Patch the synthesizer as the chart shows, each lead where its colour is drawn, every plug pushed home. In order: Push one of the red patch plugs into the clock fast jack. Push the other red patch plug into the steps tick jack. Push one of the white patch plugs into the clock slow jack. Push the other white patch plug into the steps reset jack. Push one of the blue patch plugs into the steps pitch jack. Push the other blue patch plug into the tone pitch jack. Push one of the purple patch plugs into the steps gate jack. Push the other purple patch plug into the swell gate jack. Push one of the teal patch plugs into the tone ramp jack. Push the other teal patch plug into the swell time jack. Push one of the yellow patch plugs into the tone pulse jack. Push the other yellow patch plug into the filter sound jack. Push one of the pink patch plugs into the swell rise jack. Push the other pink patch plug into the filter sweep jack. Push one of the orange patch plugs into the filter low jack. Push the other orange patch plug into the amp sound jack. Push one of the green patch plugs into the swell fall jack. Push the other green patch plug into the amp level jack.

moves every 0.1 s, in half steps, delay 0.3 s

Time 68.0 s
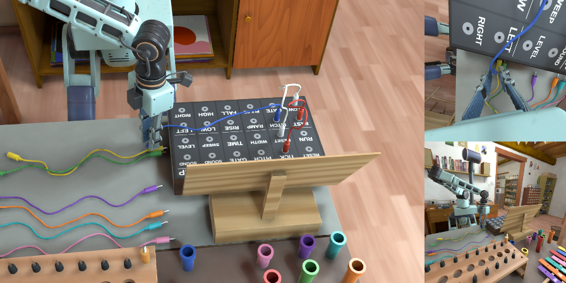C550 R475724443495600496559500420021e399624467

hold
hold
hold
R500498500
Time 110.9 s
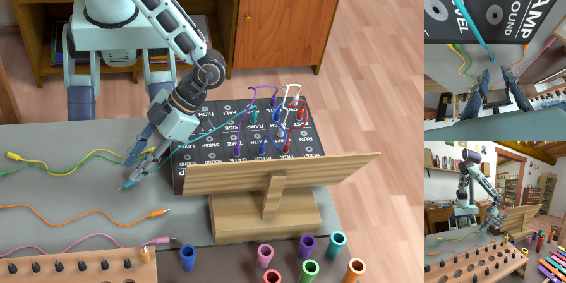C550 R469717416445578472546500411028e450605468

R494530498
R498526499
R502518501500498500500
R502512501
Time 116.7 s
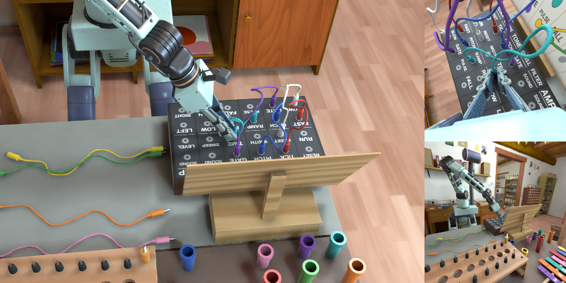C550 R521712440553585498495500400014e418604474

R496492499
R490484499502502501500
R483474501508508500500
R477468501514514502500
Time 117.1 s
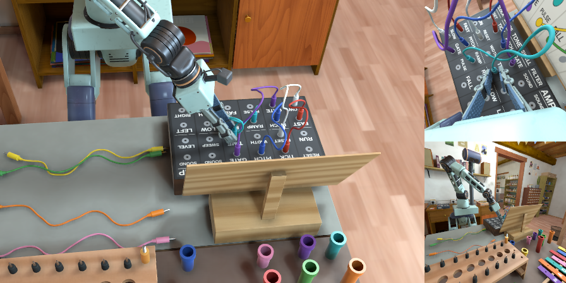C550 R521712440552585497495500400020e419603474

R469462499522524505500
R465460499532532506500
R463464499537540507500
R459470498541546509500
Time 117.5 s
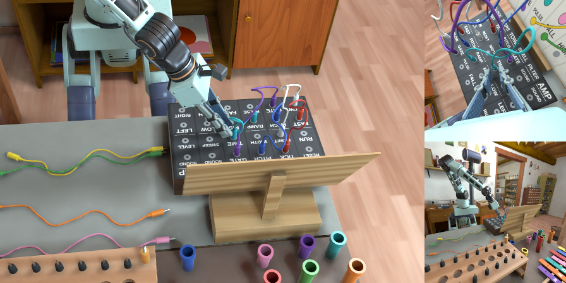C550 R518706440551586499489505401020e416601477

R453476496541548509500
R449482495542548507500
R447486496542550507500
R442490497540550506500
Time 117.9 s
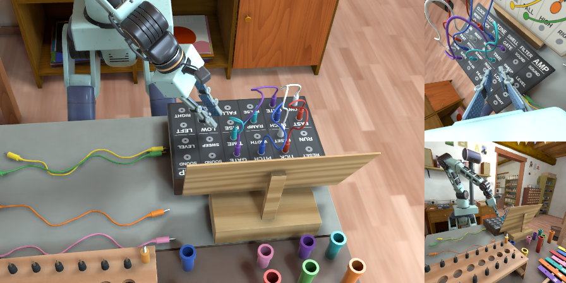C550 R510698440547588508460529413020e415597482

R440494496538550506500
R439500496540552506500
R440504496539550504500e477506506
R440508496539550504522e474510504
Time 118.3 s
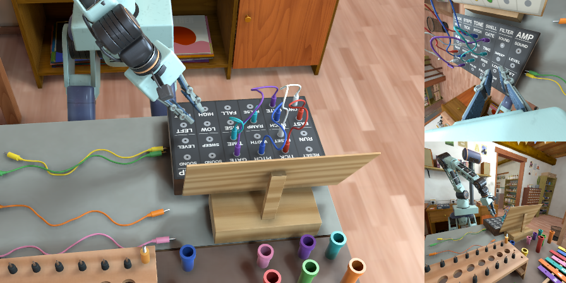C550 R498695439547586517431549447020e413595486

R440514498541550502500
R444518499539550502500
R444524497540550500500
R448526499540548498500
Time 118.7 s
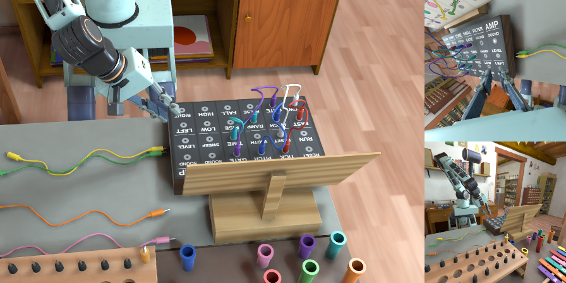C550 R485695438553582523417555493022e408596488

R451530497540548498500
R456534499540548498500
R461538498543548497500
R465542498544546495500
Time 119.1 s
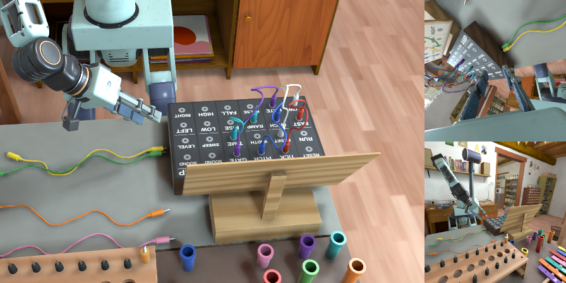C550 R473700437562574525424550541042e402600488

R471546499542546494500
R477550501544546495500
R483546501539540495500e469538490
R487542500533534496500
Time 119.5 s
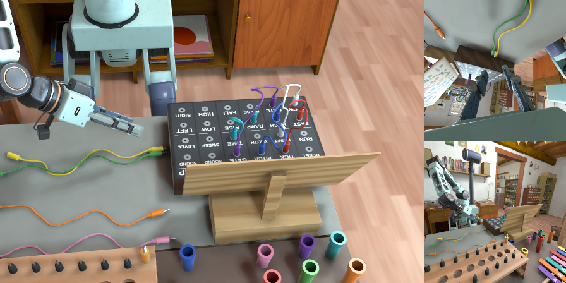C550 R464708437574564523447532579042e396606485

R493530502524524497500
R497518501513514498500
R500508500506506500500
hold
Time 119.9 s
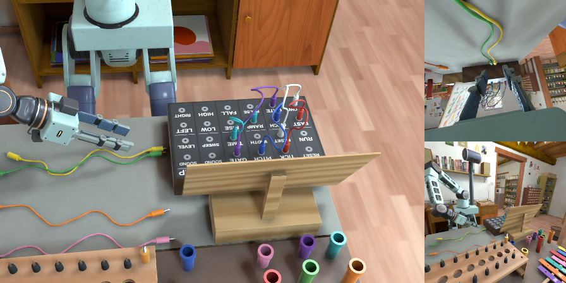C550 R460718437583554517476506597042e389615483

R500500500
hold
hold
R497508503
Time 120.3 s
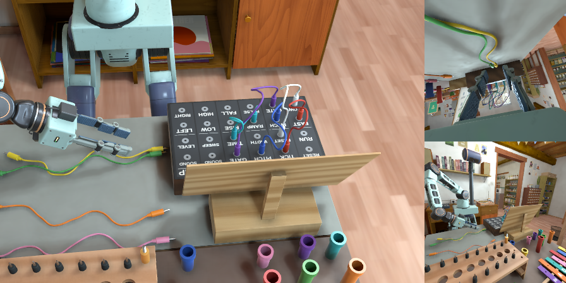C550 R459720437584552515483500598042e388617482

R494518506
R491524508
R494524506
R497522503
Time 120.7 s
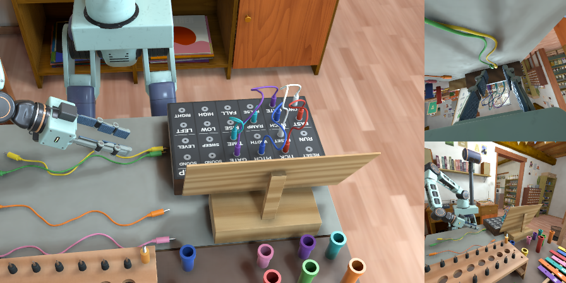C550 R459722438584552515482500598042e388617482

R497518501
R501514498
R503510497
R511504491
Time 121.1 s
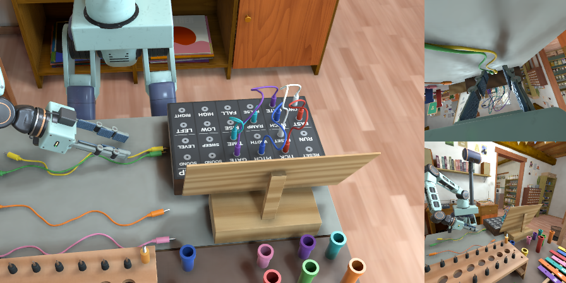C550 R458726439584552515482500598042e386621481

R519500487
R528500486
R531500487
R533500494
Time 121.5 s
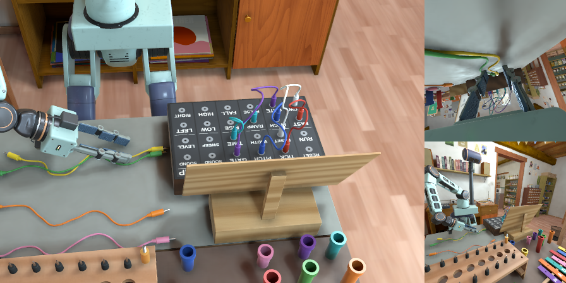C550 R459728437584552515483500598042e386622479

R535500501
R530500503
R522500503
R512500502
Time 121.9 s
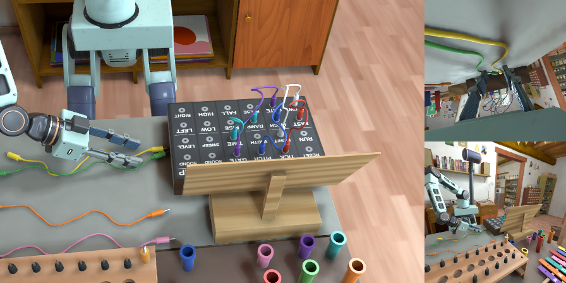C550 R466728435584552515482500598042e389623476

hold
hold
hold
R501500509500496500500
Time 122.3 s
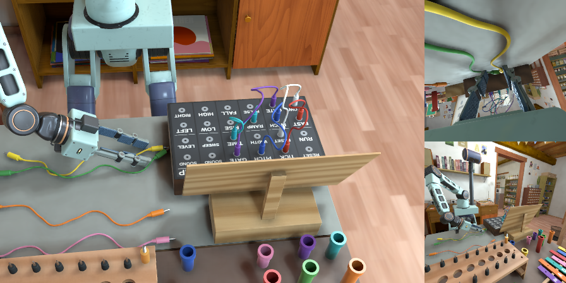C550 R470728436584552515482500598042e390623475

R505500516500492500500
R509500519
R511500518500498500477
R514500515
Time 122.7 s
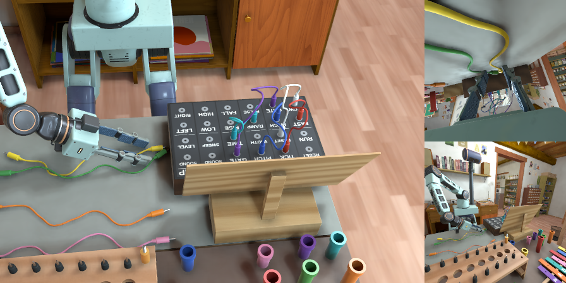C550 R470728437584552517481500598042e391623475

R516500509
R515500511
R515500513e495502503
R511500512
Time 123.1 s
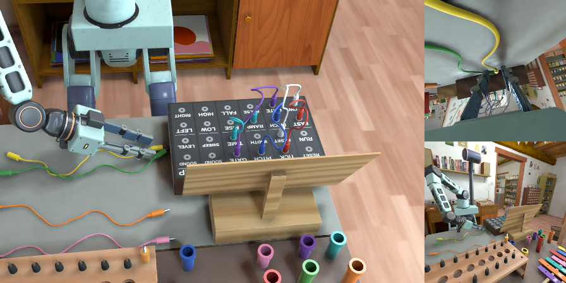C550 R473728440583552518479500598028e391622475

R509500511
R506502508
R503504505
R501504503
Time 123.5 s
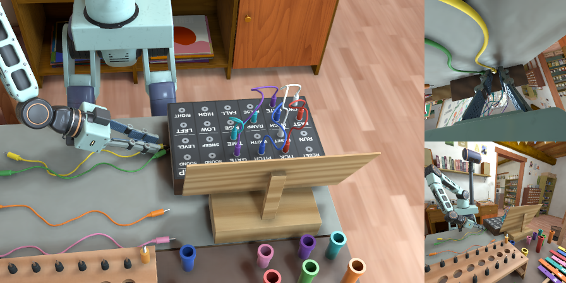C550 R476728443583552518479500598019e391622476

hold
hold
R499504502500500500490
R499504502500500500490
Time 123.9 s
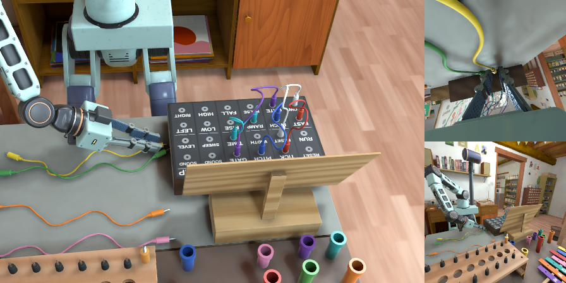C550 R476728444583552518479500598019e391622476

R500504500500500500491
R501502498499500502487
hold
hold
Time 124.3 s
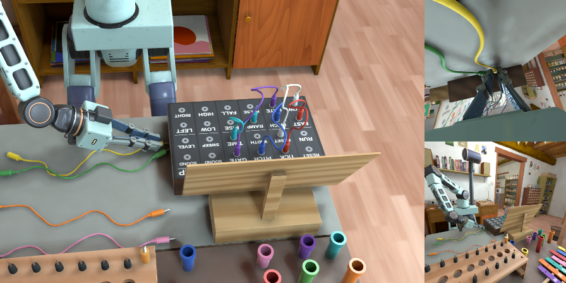C550 R476728444584552518479500598012e390622476

hold
hold
hold
R501494498
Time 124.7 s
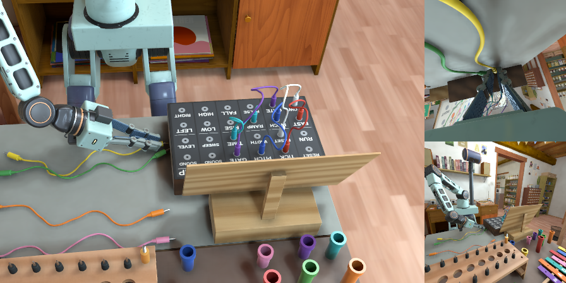C550 R476728444583552518479500598011e391621476

R501482498
R500464500
R500450500499500502500
R501438503495496509500
R506434508488492519500
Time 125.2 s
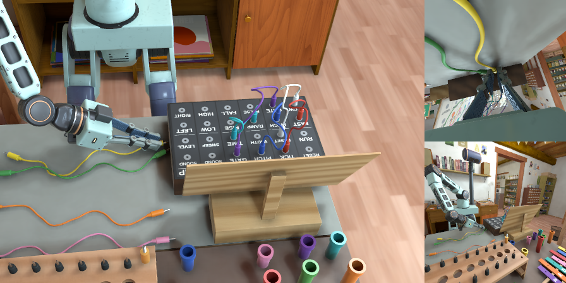C550 R476727444583553518479500598011e391620477

R510436514482486532500
R517438520477482541500
R526440525473478546500
R533444529472474550500
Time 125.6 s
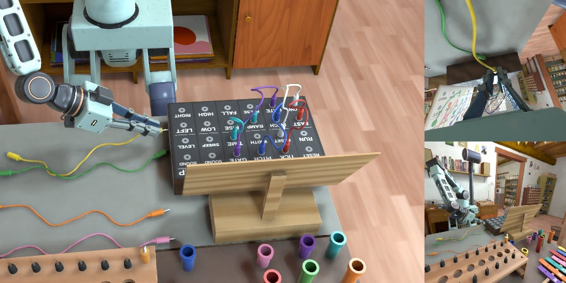C550 R477714445578560517476503597011e399605484

R542450532473472548500
R554454536474468544500
R567460542477464539500
R577468543479462535500
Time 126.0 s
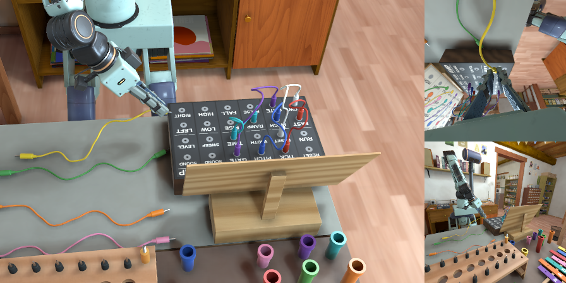C550 R482702450550586513458510590011e425583502

R585480543481462528500
R591490543484460518500
R593500539484458512500
R592512535482458509500e521510458
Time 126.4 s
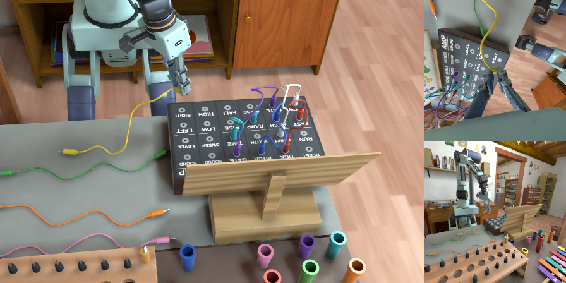C550 R495693459518598504433509574011e443576518

R592522529476458509500e532514451
R586530520469460511500e547518458
R576536513462462513500
R560538504457464516500
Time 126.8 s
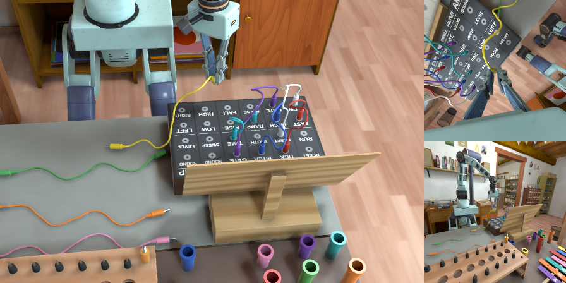C550 R515693468506600494413508548011e448577513

R542534499457470518500
R529528494460478515500
R515518492472486510500
R506510495483492507500
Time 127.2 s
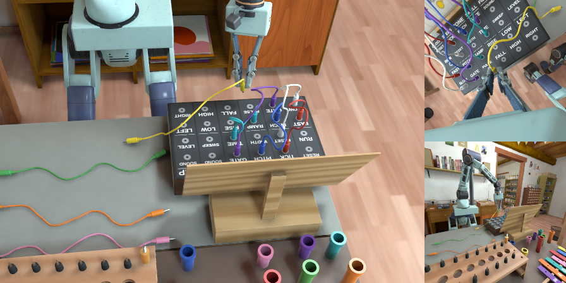C550 R531700471500595469402506519011e462582505

R501506498492496504500
hold
hold
hold
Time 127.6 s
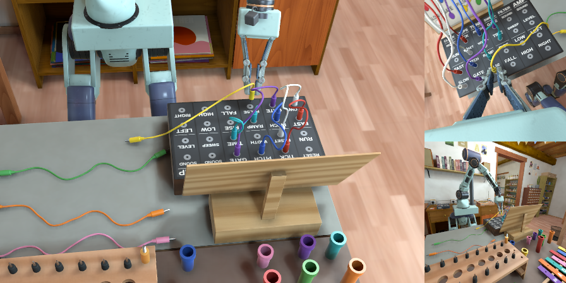C550 R536705470497586449400500506011e473586504

hold
R501504498
R499508497
R500510500
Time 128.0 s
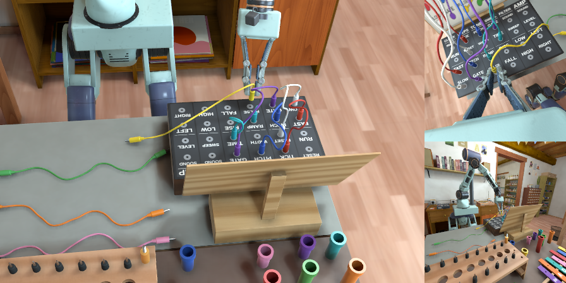C550 R536705470497585448400500505011e474586504

R500512500
R500512500
R498512499
R500508500
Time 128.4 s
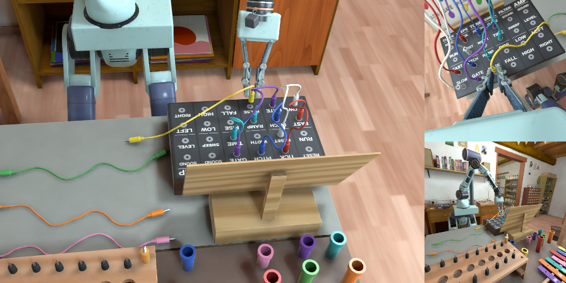C550 R536707470497585448400500506011e474586504

R500506500
hold
hold
R500508500
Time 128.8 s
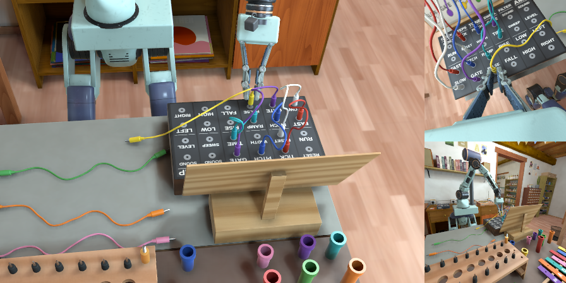C550 R536709469497585448400500505011e476587503

R500514500
R500522500
R500526500
R498530499
R499530497
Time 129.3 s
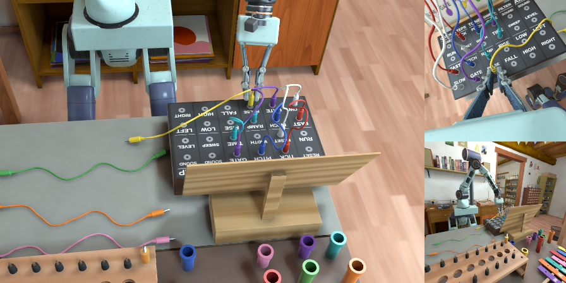C550 R536710470497585447400500506011e476588502

hold
hold
R500514500
R500504500504500501510
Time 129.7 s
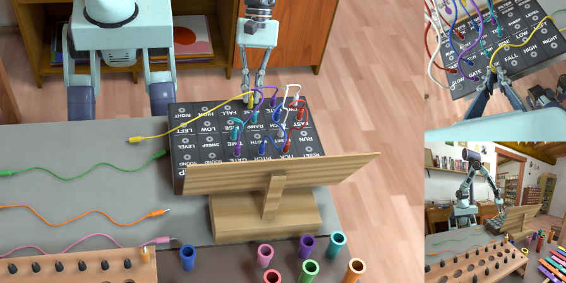C550 R536711470497584446400500505011e478589502

R500502500504500501509
R500500500
hold
hold
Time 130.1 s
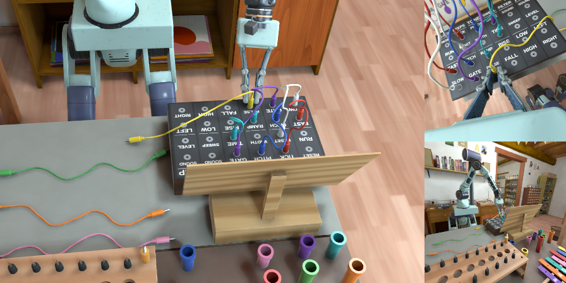C550 R536712470496585447400499506016e478589502

R501492504
R499482510
R495468517502498501500
R487454521506494502500
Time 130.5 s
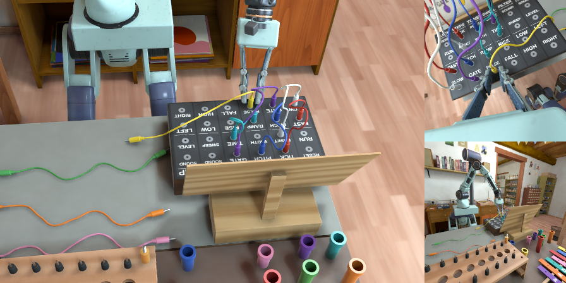C550 R536711470496585448400499506020e478589502

R469446518507492504500
R449448509510490507500
R429460493512488510500
R413476477512486510500
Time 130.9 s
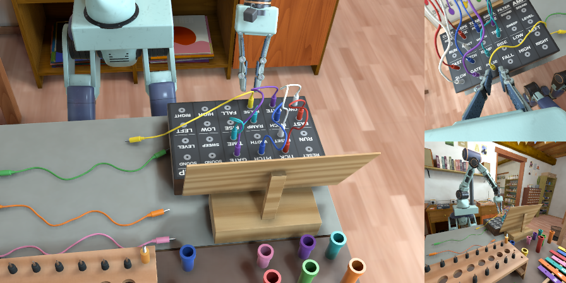C550 R533703474497586450400498502020e472585506

R406494466510486509500
R406508460508488509500
R407516456508490509500
R405520454510490509500
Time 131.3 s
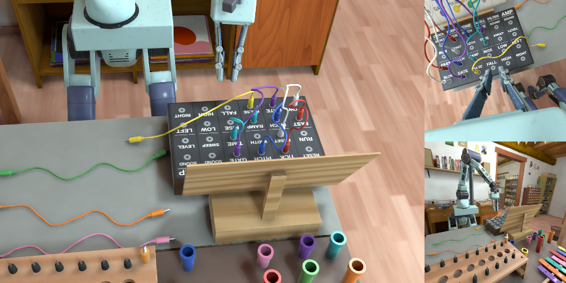C550 R517696471496590456401492492020e457577519

R416522459508488509500
R429520465506488508500
R451514476505492506500
R469510486503496505500
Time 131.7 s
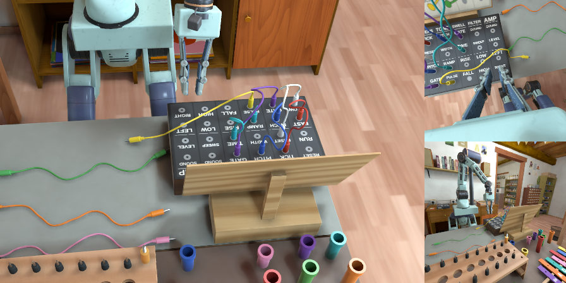C550 R497700462494592462402487484020e450575527

R485506495
hold
hold
hold
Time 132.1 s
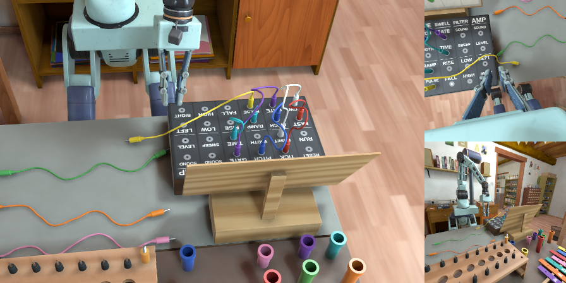C550 R487703457493593465404485478020e449575526

R497500497505494504524
R492500493510488507500
R483502486517478514500
R476504484521470519500
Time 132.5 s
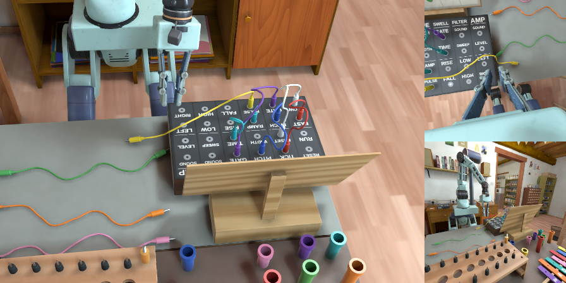C550 R487703457493593465404484477020e449575526

R471508480528462523500e492512432
R465512479533456527500e489520415
R463516478535454530500
R465520483533454529500
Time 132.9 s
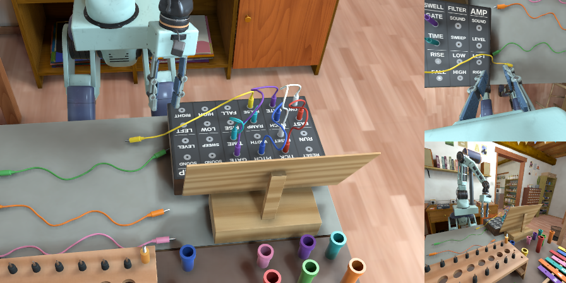C550 R483703454487596477412478457044e449576520

R467522485533456529500
R469524486533454529500
R474528488535454530500
R480530492533456529500
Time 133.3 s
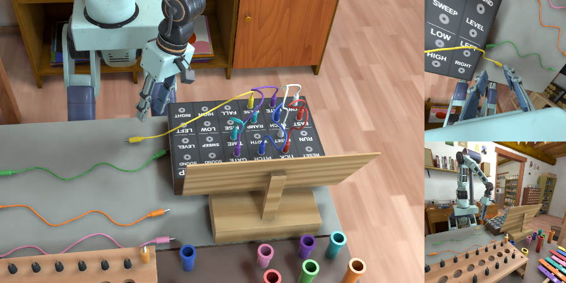C550 R475707450471596495438478425044e447581501

R487528494530458526500
R490524497524464522500
R494518498518476516500
R498512499512486510500
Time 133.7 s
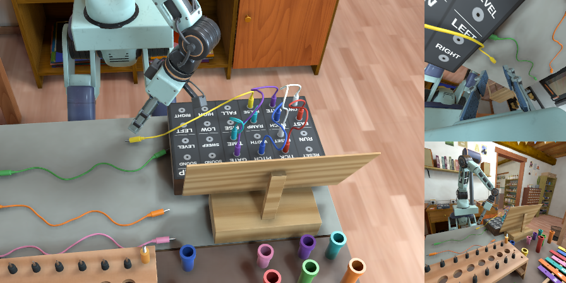C550 R470713448451587506472491405044e450592483

R500504500505492504500
hold
hold
hold
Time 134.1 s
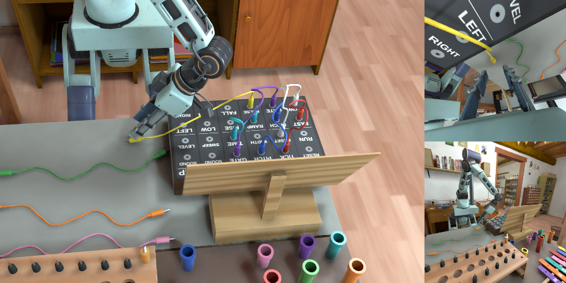C550 R469716447441581508488501401044e455600474

R498504499498500499477
R496512501
R493520502499500502500
R491526501
R494530500
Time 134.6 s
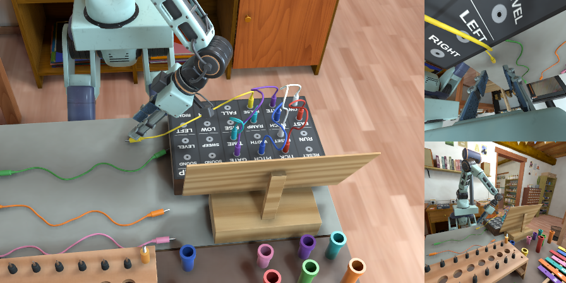C550 R469717447441581507489501401044e455600474

R496530501e500520481
R500526500
R502520501
R503514499
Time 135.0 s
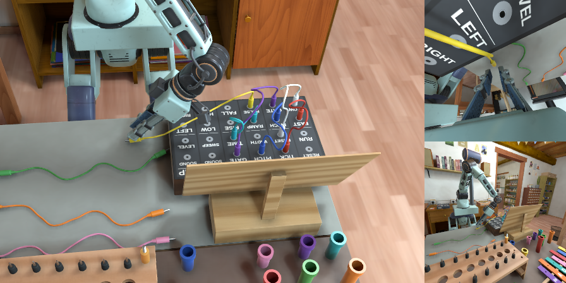C550 R467722447441580507489500401021e456602472

hold
R500504500
hold
hold
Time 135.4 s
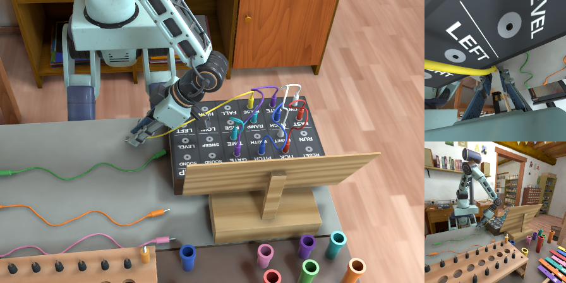C550 R467726447441580507489500401021e457605469

hold
R500500500500500500479
hold
hold
hold
